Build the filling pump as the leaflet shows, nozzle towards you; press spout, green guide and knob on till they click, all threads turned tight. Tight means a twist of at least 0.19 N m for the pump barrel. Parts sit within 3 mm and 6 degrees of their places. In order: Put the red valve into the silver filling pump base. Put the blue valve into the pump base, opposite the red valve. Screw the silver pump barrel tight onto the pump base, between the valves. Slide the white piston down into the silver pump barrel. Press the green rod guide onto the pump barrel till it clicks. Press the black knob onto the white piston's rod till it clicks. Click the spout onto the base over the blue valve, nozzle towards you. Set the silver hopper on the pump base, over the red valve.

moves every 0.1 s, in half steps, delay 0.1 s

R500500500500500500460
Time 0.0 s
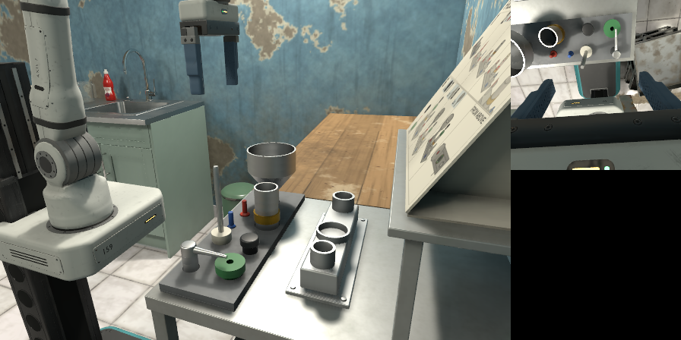C521 R482520400500600500460500408110e399462440

R504486504500498500460
R512466507500496498460
R525440513498492496460
R535418520498488494460
R541410530498484492460
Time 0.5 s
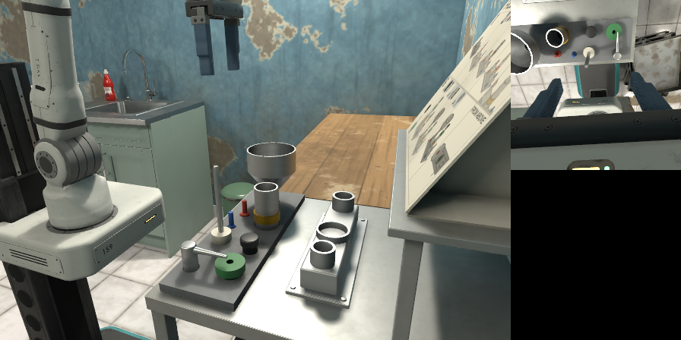C521 R484513401502600499463500407089e400463440

R546412540498480490460
R542434548498480490460
R537468556498482490500
R525512561498482490500
R513552563499478488500
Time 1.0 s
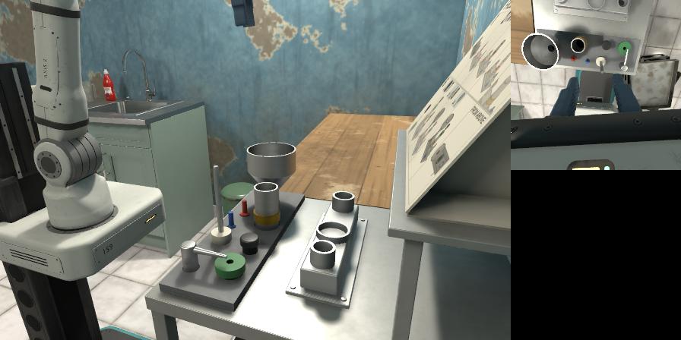C521 R496495414510599498480500402039e405463440

R503580560499474488500
R496594552499474486500
R492598544499474486500
R486600539501474486500
R484600535501474486500
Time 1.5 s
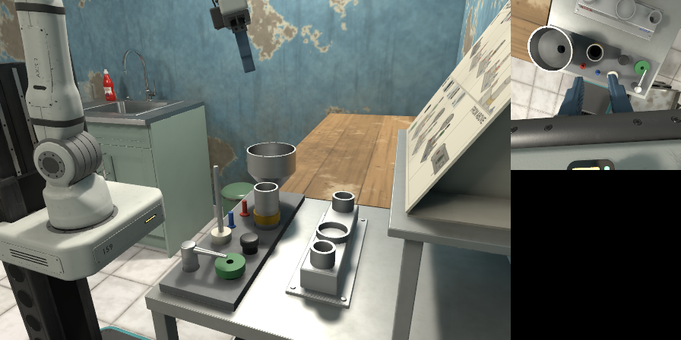C521 R496518427522598500502500400031e393462444

R482600533501474488500
R480600533501476488500
R477602529503478488500
R473600525504480490500
R471600523502482492500
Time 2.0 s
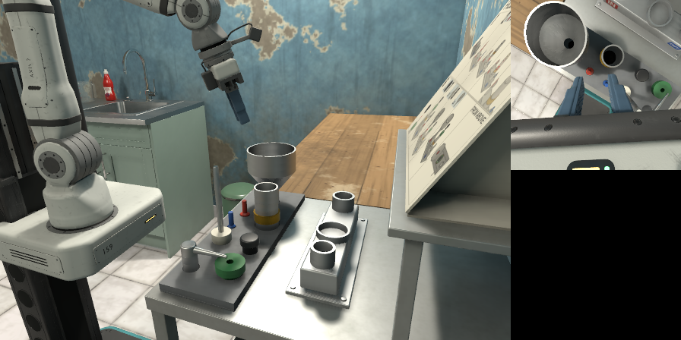C521 R491545436532594508524500403031e385462446

R469596521502486494500
R465586518502492496500
R469566511502496498500
R476544505
R486524503
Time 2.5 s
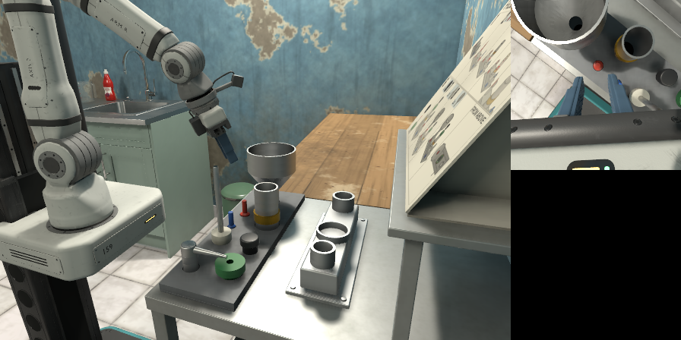C521 R483566440535593512532500405031e385462446

hold
R498500500
hold
hold
R506510500
R516528501
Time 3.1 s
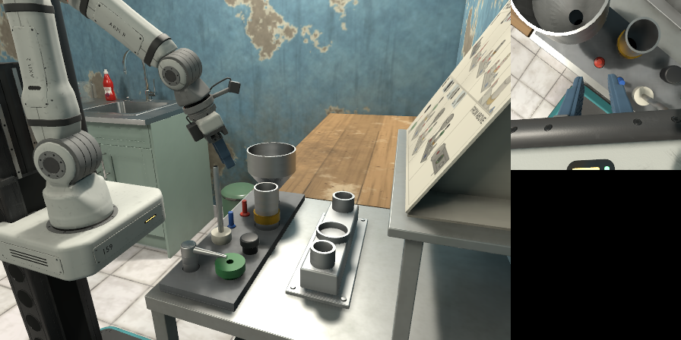C521 R481568440535593512532500405031e386462446

R524550503
R526566503
R522574503
R520576501
R516568501
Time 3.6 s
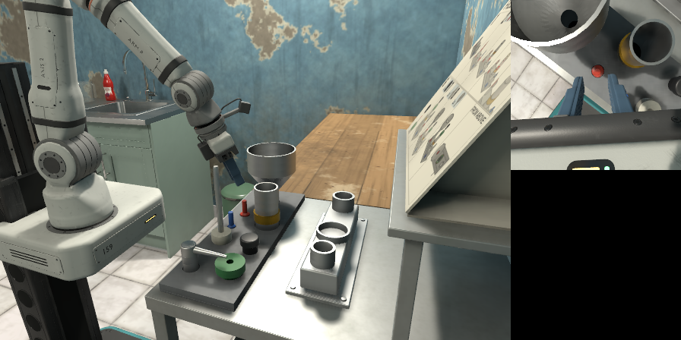C521 R487581441535593512532500405031e401463443

R512556501
R506540502
R504526502
R502514500
hold
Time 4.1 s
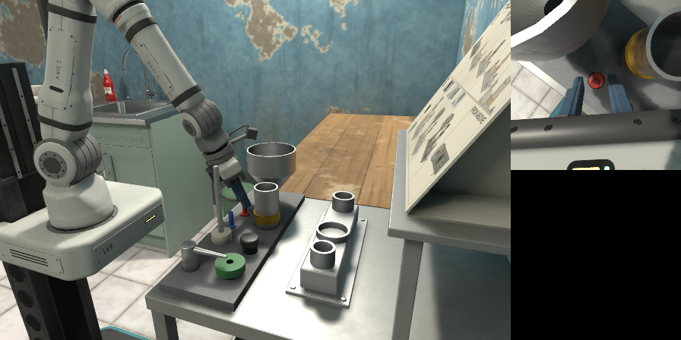C521 R490595441535593512533500405031e415466441

hold
R500498500500500500469
hold
hold
hold
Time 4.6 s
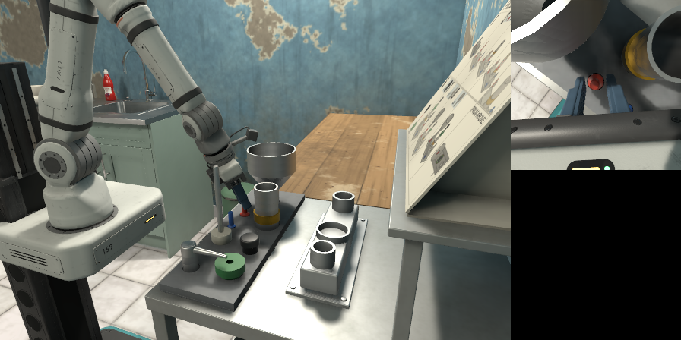C521 R490595441535593512532500405026e416466441

hold
hold
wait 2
R500478502
R500454502
R502424496
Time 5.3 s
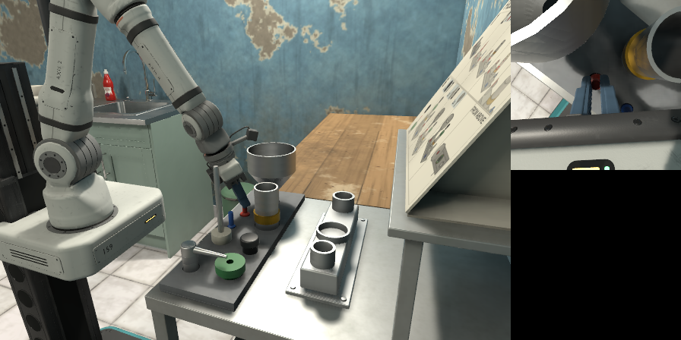C521 R490594441535593513533501405011e414466442

R506406490
R511398485
R521400483
R539408478
R557422473
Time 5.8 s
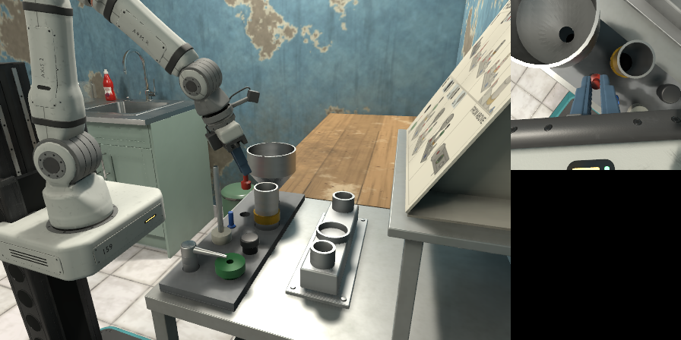C521 R492571439535593512532500405011e398462444

R577448470
R593476472
R601504473
R601522475500500498500
R597534479
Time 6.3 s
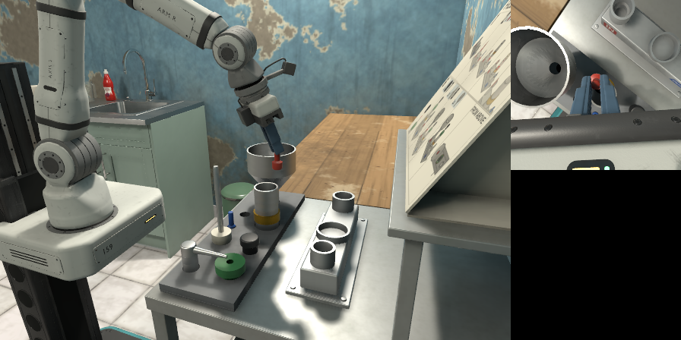C521 R512559432534593512533500405011e411465441

R593540484
R592544490
R588544494
R576536498
R560526503
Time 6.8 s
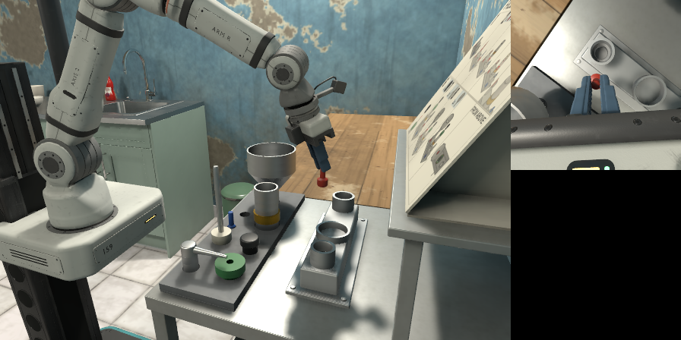C521 R537569428535593512533500405011e435474436

R540512506
R524506505
R512502501
hold
hold
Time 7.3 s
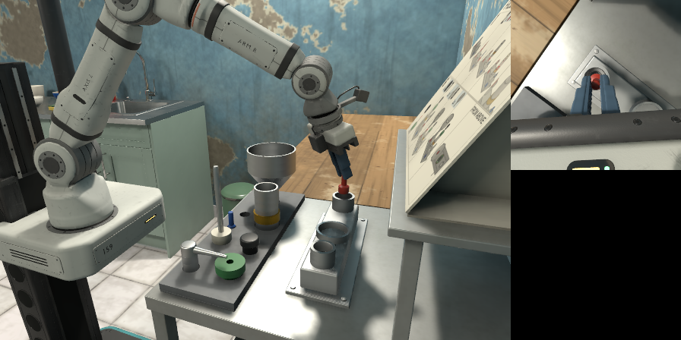C521 R547573428535593512533500405011e444480435

R498498500
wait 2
R500502502
R500504506
R500508506
R500510502
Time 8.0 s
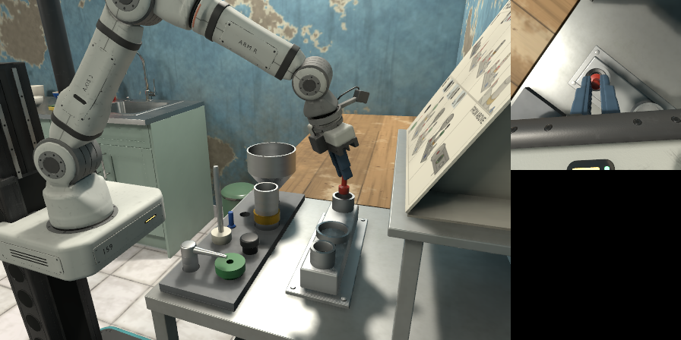C521 R547574429535593512533500405011e444480436

R500510500
R500510500
R498510500
R498512500
R500512500
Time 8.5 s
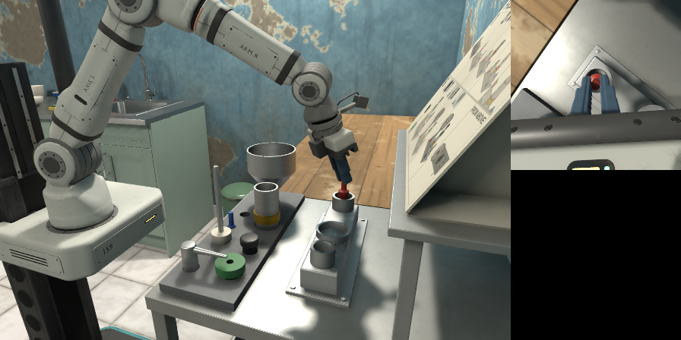C521 R547577429535593512533500405011e445481436

R500510500
R500510500
R500510500
R500512500
R500512500
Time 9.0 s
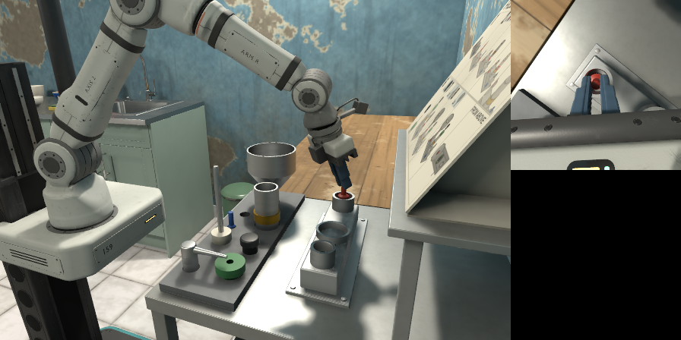C521 R547580429535593512533500405011e446482435

R498512500
R498510500
R500510500
R500514500
R500518500
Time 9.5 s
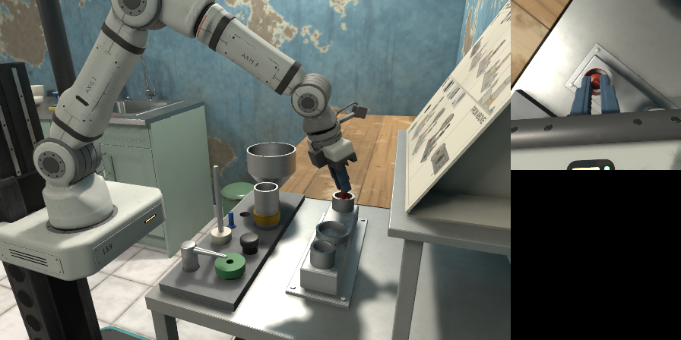C521 R547582429536593512533500405011e447482435

R500522500
R500526500
R502500500500500502500
hold
hold
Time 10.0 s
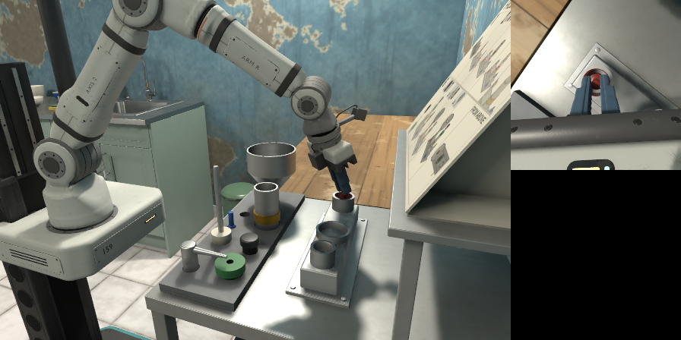C521 R547583429535593513533500405011e447483435

R500494500
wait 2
R500496500
R498498500
R498502500
R498506500
R500510500
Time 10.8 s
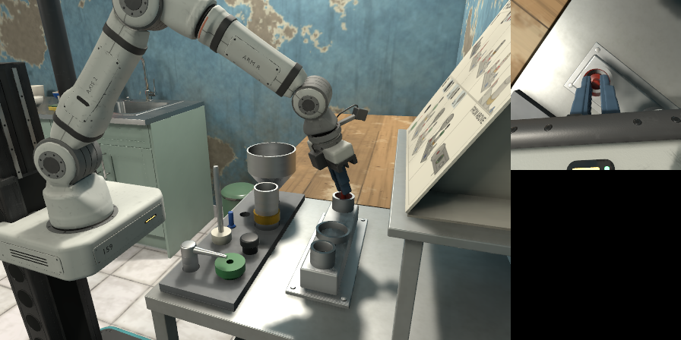C521 R547583429535593512533500405011e447483435

R500514500
R500518500
R500522500
R500526500
R500528500
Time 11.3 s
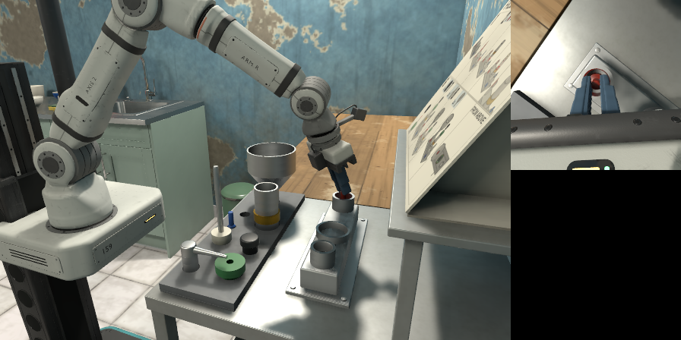C521 R547583429537592512533500405011e447483435

R500528500
hold
R504502500500500500500
R502502500500500502500
hold
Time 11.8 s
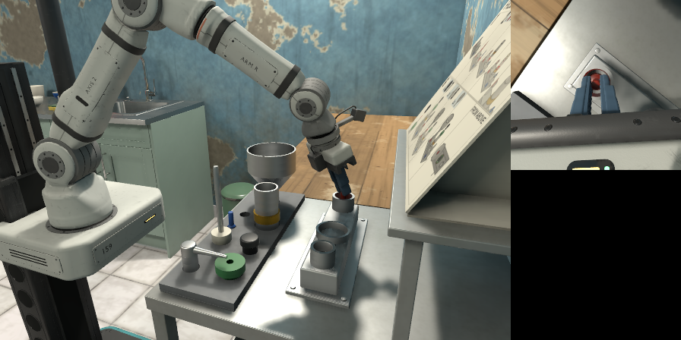C521 R547583429537592513533500405011e447483435

hold
hold
hold
R500502500498500500519
R498502500
hold
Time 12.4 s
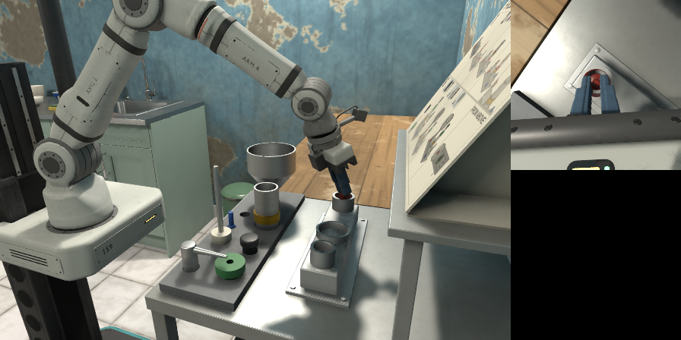C521 R547583429536593512533500405011e448483435

R498502500500500502500
hold
R500500500500500500500
hold
hold
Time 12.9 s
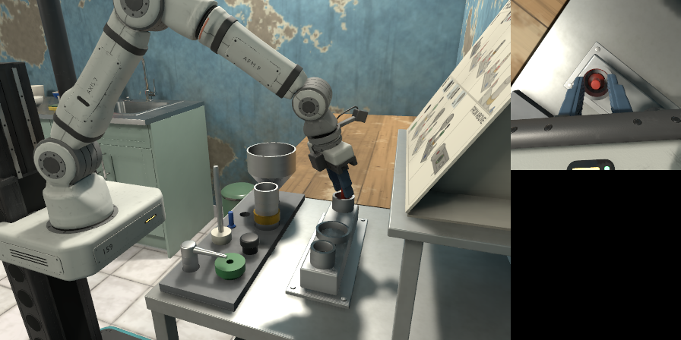C521 R547584429535593512533500405030e448483435

R496498500500502500500
R480486501500510500500
R460470500500520502500
R430460499498538504500
R408460500498556506500
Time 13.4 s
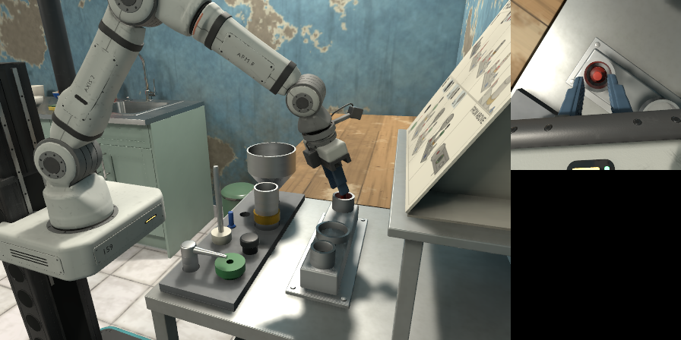C521 R544582429536593511528500404030e443480436

R398466501500566506500
R400474499500568506500
R402482499502570508500
R404486501502572508500
R402490499502572508500
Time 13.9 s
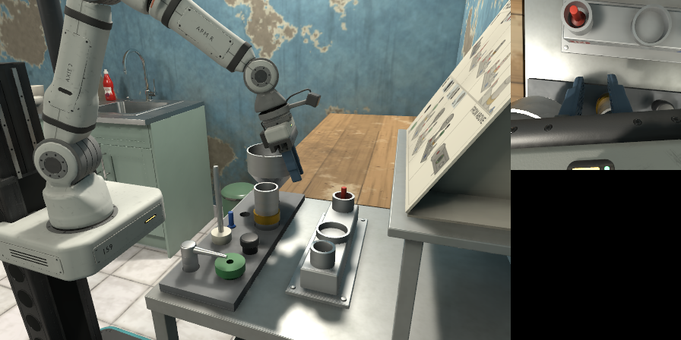C521 R518573429531595491470500405030e423468442

R400496499502570508500
R394506499504570506500
R392518499506566506500
R406538496504556504500
R428554493504542504500
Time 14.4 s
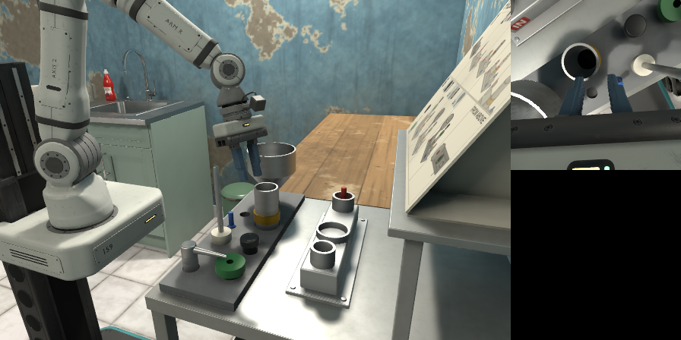C521 R491574429516596479420500440030e407464444

R460554496502524502500
R482540497
R496520498
hold
hold
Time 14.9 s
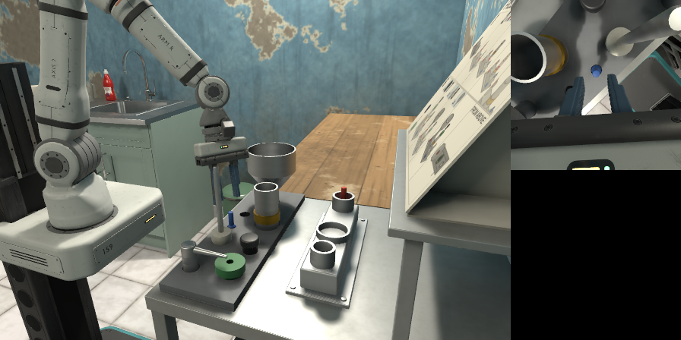C521 R481584427511597478410500457030e408464444

hold
R502518498
R502538494
R502548492
R502544494
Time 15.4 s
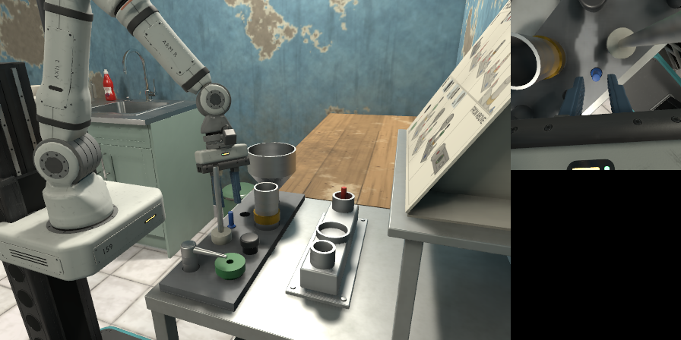C521 R482589427510597478410500457030e412465444

R500532496
R502520498
hold
R500502498
hold
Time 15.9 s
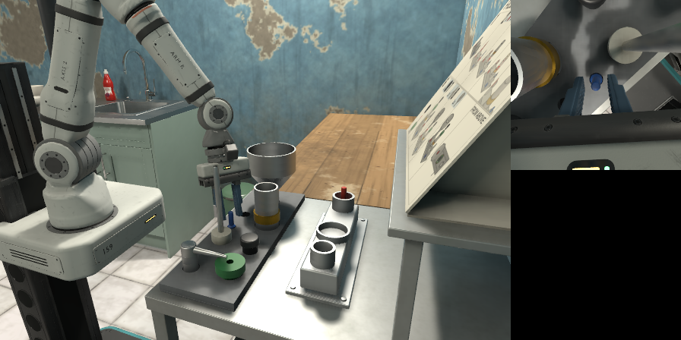C521 R482596426510597478410500457030e418467443

R500500500500500500471
hold
hold
hold
hold
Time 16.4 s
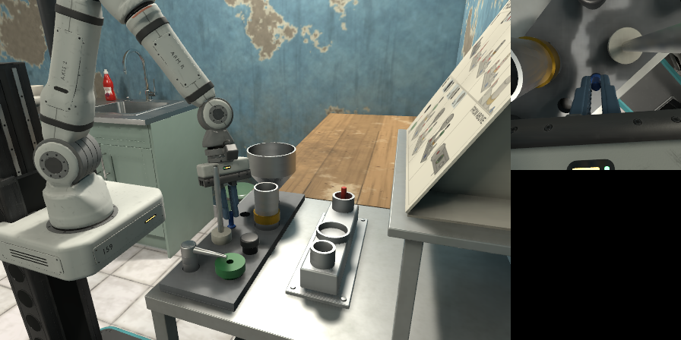C521 R482596426511597478410500457011e418467443

hold
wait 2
R500478500
R502454498
R511430487500492500500
R523420473500484500500
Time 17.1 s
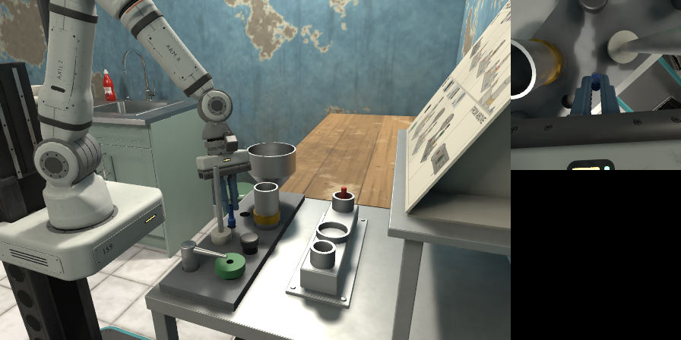C521 R482589425511597478410500457011e414466443

R542426454500478500500
R555440441500474500500
R565456431500470500500
R567466427498468500500
R568476423498466500500
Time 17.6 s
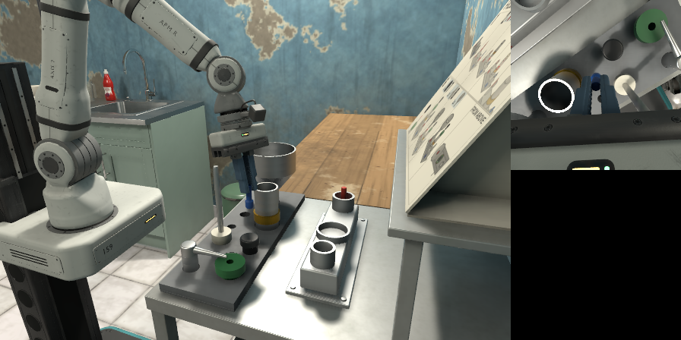C521 R495573412515597482422500437011e411465440

R570484423500466500500
R570492423500468500500
R570496423498470500500
R569502425498472498500
R565510429500476498500
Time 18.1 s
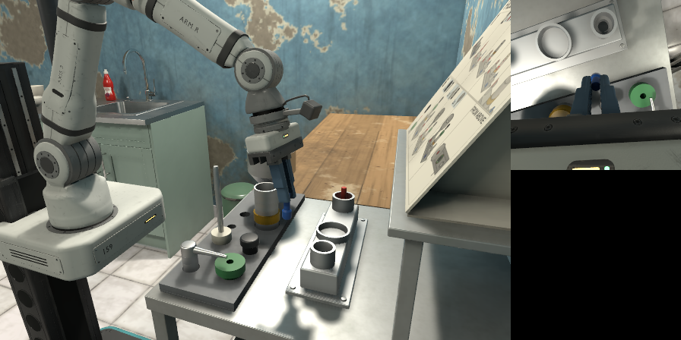C521 R513570392519597486443500418011e424470431

R553514439500484498500
R542514454498492500500
R527510471
R515508481
R508504492
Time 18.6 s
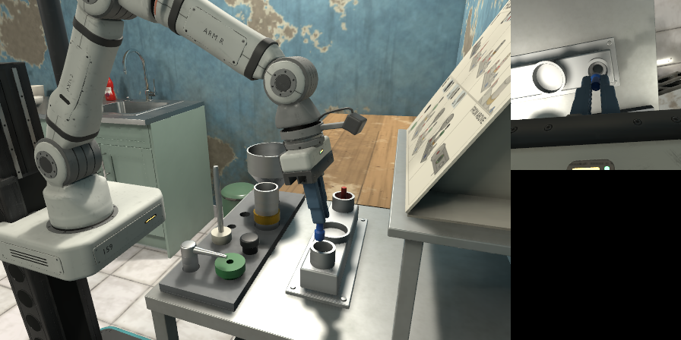C521 R524573380521597488452500412011e436478422

hold
hold
hold
hold
R500502500
R500504498
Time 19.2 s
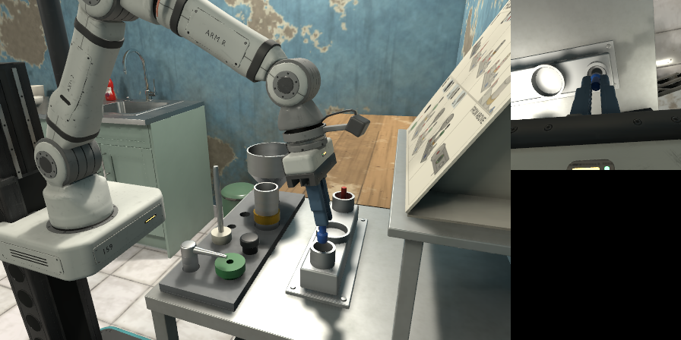C521 R525574379521597488452499413011e437479422

R500506498
R500508498
R500510500
R500512500
R500512500
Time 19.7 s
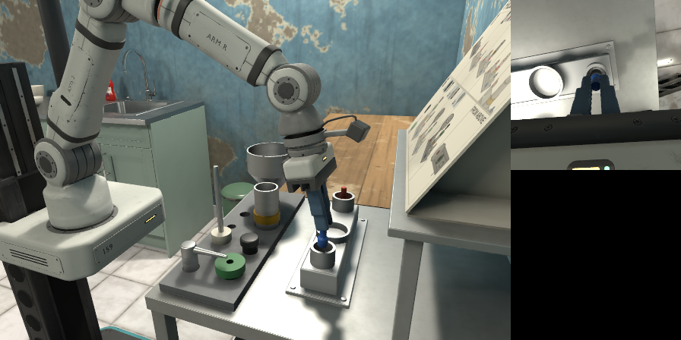C521 R525576378521597488452499413011e438479421

R500512500
R500510500
R500510500
R498512500
R498512500
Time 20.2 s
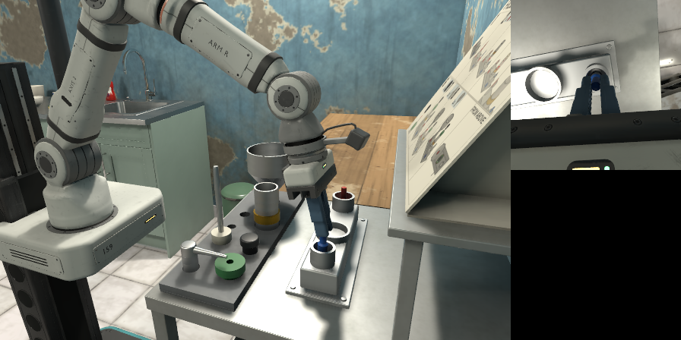C521 R526579378521597488452499413011e439480421

R500512500
R500510502
R500510502
R500510500
R500512500
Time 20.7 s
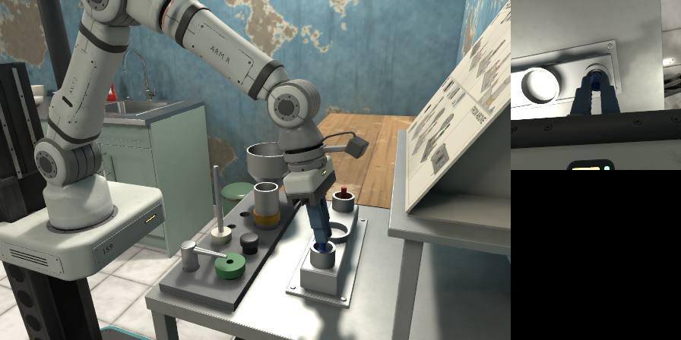C521 R525582378521597488452499413011e440481420

R498512500
R498514502
R500516502502498500500
R500516502
R500518500
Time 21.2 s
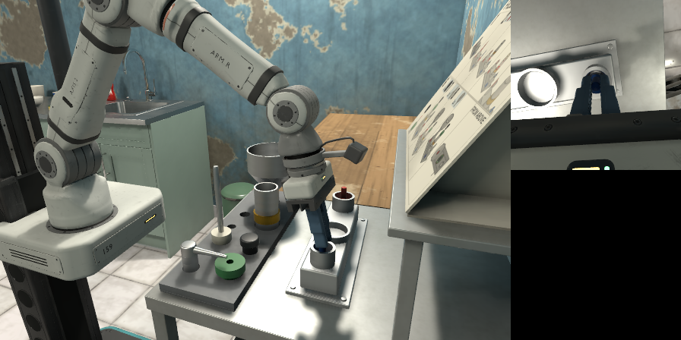C521 R525584378522597488452500412011e441481420

R500524500
R502502500500500500500
R500502500
hold
hold
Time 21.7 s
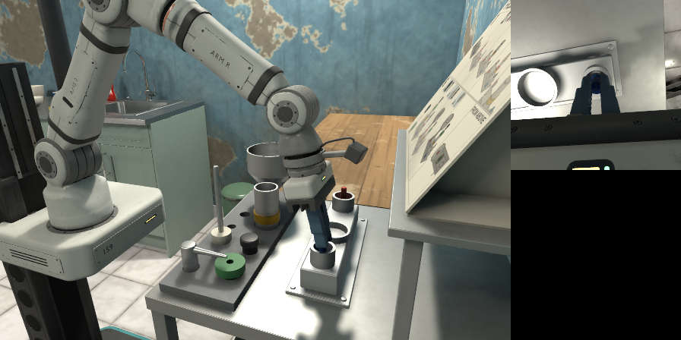C521 R526584378522597488452500412010e441481420

hold
hold
R498502500502500502519
hold
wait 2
R500498500
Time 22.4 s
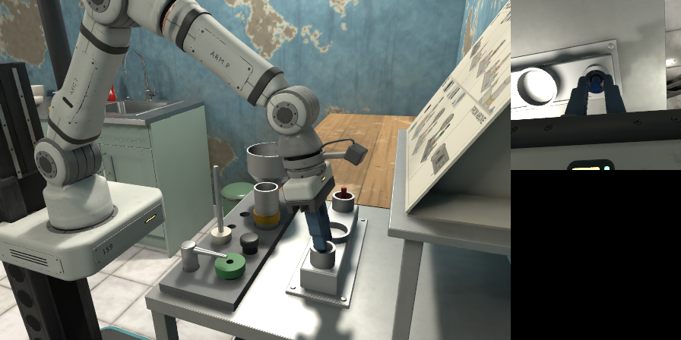C521 R525584378521597489452500412024e441481419

hold
hold
hold
R483494515500492502500
R465488532500480504500
R456478550502464506500
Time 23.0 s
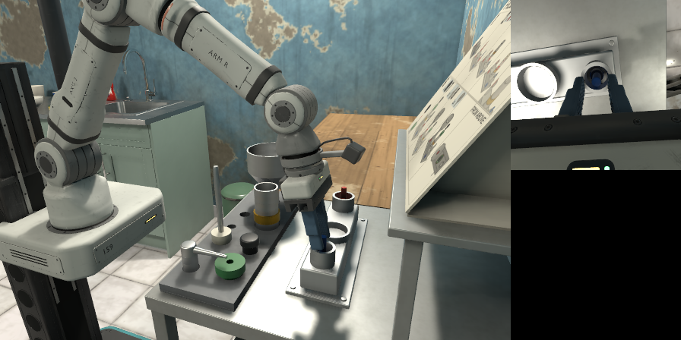C521 R523584380521597490456500410029e440481420

R457474562504452510540
R461474566503444512500
R467474564503444512500
R473476561501444512500
R477478561501444512500
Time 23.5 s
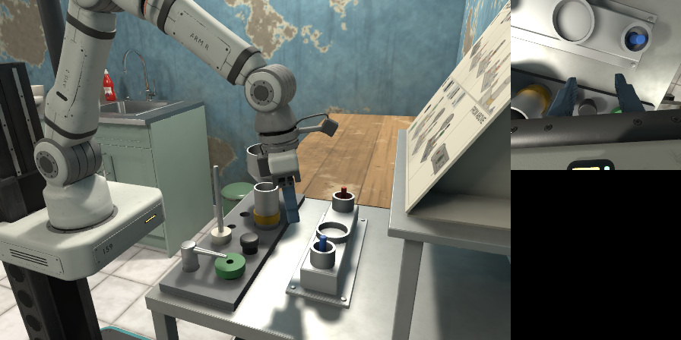C521 R514578394516599499494500400048e431474426

R477478563499444512500
R479476563498444510500
R479478565496446510500
R477480569496446510500
R476484575494452508500
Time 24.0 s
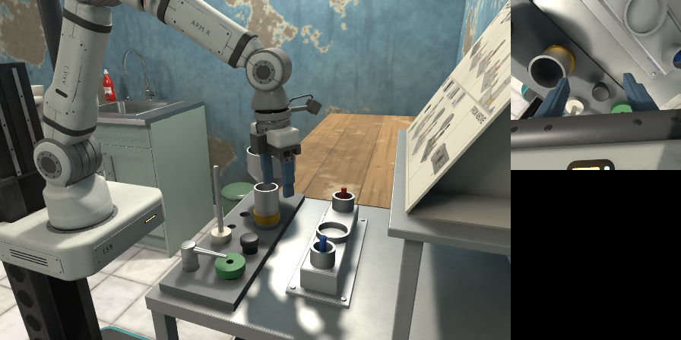C521 R507571412504600502548499412069e427471433

R476488575496460506500
R481494559498476504500
R488500537
R495500516
hold
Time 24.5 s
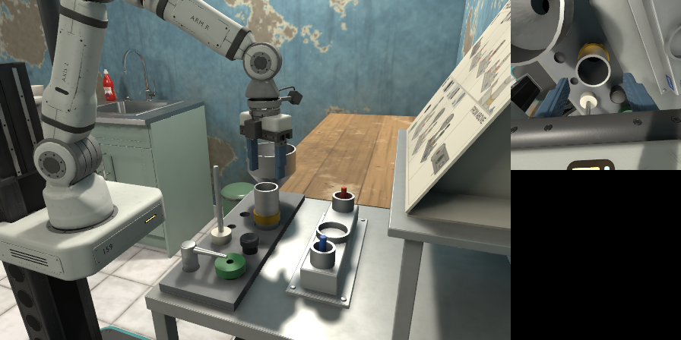C521 R503570426500600500567500426069e422468440

R498500500
hold
R500502500
R502516502
R502532502
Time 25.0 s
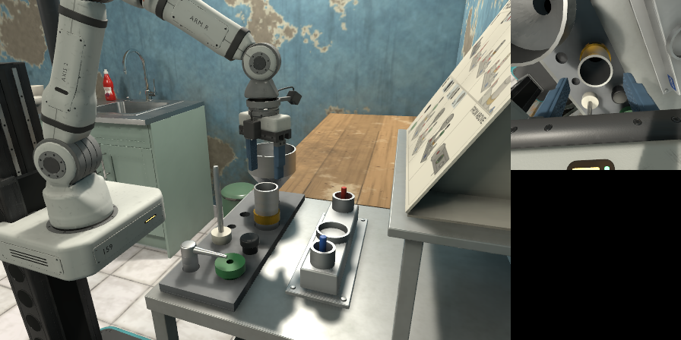C521 R502570427500600500567500426069e422468440

R500546502
R500550500
R500546500
R500536500
R500524500
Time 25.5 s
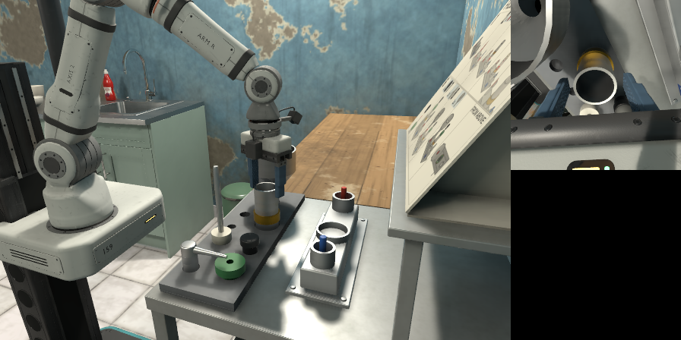C521 R503581427500600500567500426069e427470439

R498514500
R500506500
hold
hold
R500500500500500500460
R500500500500500500460
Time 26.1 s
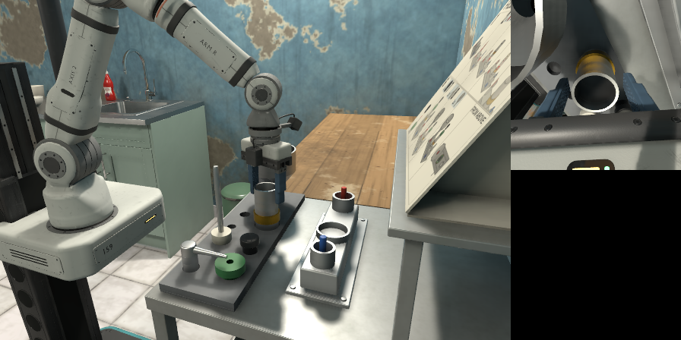C521 R503584427500600500567500426069e429471439

R500500500500500500460
R500498500500500500460
R498498500500500500460
R500498500500500500490
R500498500500500500490
R500498500500500500490
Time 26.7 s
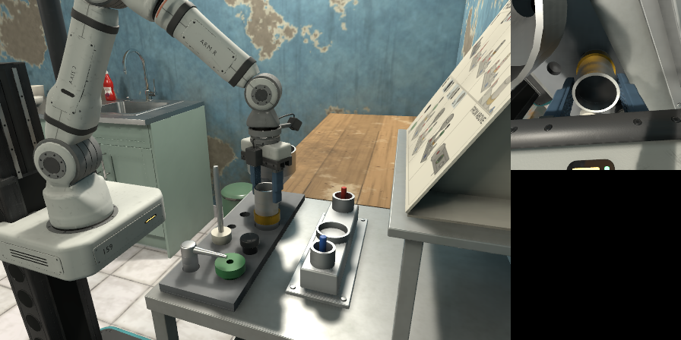C521 R503584427500600500567500426053e429471439

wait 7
R500496500
hold
hold
hold
R498478500
R500458498
R512438489
R527432479
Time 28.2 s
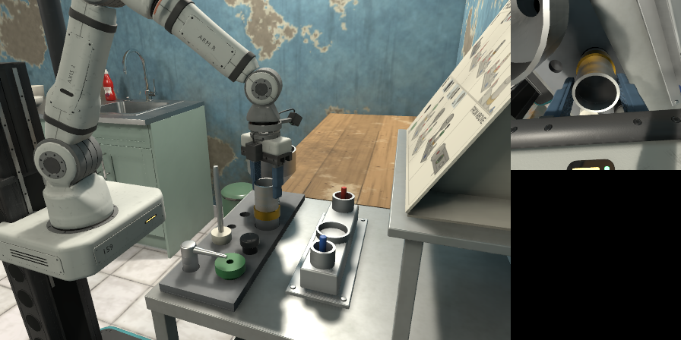C521 R503580427500600500567500426053e427470439

R548440460
R563454445
R573470436500502500500
R577478434
R573488436
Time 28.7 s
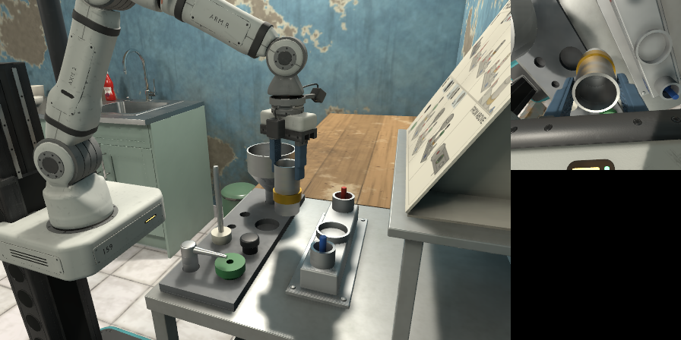C521 R516567416500600500567501426053e433473435

R569494439
R560500449
R548500460
R531502475
R517502483
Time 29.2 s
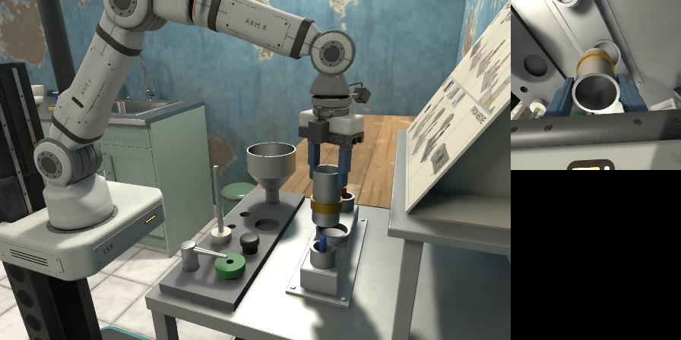C521 R532566402500600500567501425053e447484427

R508500492
hold
R500496500500502500500
R498496502
hold
